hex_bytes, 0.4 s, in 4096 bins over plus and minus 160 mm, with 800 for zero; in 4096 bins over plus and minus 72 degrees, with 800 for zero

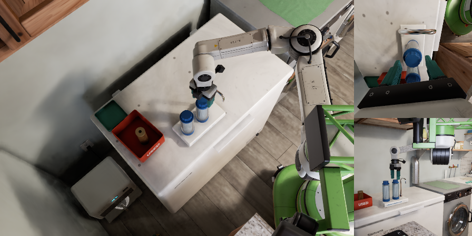R 30 1133 565, 0 100 0, 79 0 -61, 62. Base. Camera 2204, -6 92 39, 100 7 0

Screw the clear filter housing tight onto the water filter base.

7B3A8953B7FB8096AE3C4800800800
